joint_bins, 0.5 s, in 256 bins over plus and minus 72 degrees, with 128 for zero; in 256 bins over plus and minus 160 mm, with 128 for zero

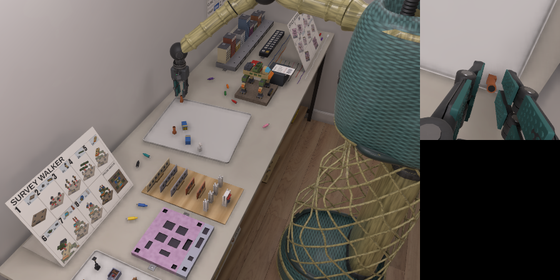R joints 96 20 38 62 -54 -52 -64, 929 -237 80, -1 0 -100, 100 0 -1, 27. Torso joints 797. Base. Camera 292 1290 1188, 23 -72 -66, -95 -30 1

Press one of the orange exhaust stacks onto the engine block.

126 126 128 124 129 128 128 62 128 128 128 128
